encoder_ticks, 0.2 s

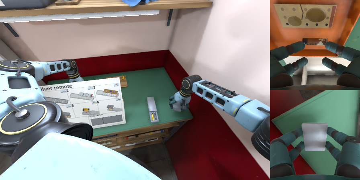R joints 84 4 -109 56 96 -70 -56, 545 -18 60, 0 0 -100, -31 95 0, 43, tips 18 -30 130, 19 29 131, -19 29 131, -19 -30 131. L joints 78 85 -113 62 -70 73 -77, 301 622 39, -18 -16 -97, 68 -74 -1, 35, tips 19 26 110, 19 -26 110, -19 -22 109, -19 22 109. Torso joints 733. Base. Head 31 50. Camera 119 43 628, 54 33 -77, 52 -85 0
2998,2094,809,2681,3136,1250,1408,43,18,-30,130,19,29,131,-19,29,131,-19,-30,131,2940,3017,766,2750,1255,2881,1177,35,19,26,110,19,-26,110,-19,-22,109,-19,22,109,733,0,0,2048,2405,2622

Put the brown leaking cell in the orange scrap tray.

3001,2095,810,2684,3137,1248,1409,28,18,-2,122,19,-15,106,-19,-14,109,-19,14,108,2903,2983,748,2706,1305,2847,1146,20,19,23,109,19,-22,108,-19,-22,109,-19,22,109,732,0,0,2048,2405,2622
